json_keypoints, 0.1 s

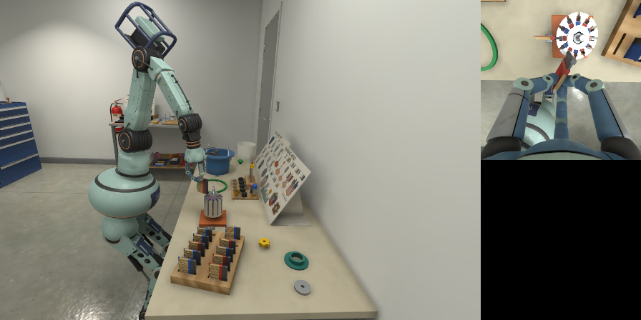R 297 -183 187, 13 0 -99, -48 -87 -7, 3, tips 0 -12 146, 6 6 144, -6 6 143. Base. Camera 407 -1137 612, 7 94 -33, 100 -6 5
{"arm": {"points": [280.9, -183.5, 306.4, 302.6, -173.1, 188.3, 291.5, -193.2, 186.7], "thumb": [0.0, -12.3, 146.0], "index": [5.9, 5.5, 143.9], "middle": [-5.9, 5.5, 143.5]}, "base": [0.0, 0.0, 0.000]}

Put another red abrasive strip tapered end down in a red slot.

{"arm": {"points": [280.9, -183.5, 303.4, 301.9, -174.4, 185.2, 292.3, -191.9, 183.8], "thumb": [0.0, 0.9, 139.0], "index": [-5.3, -3.3, 135.8], "middle": [4.0, -2.6, 136.5]}, "base": [0.0, 0.1, 0.000]}
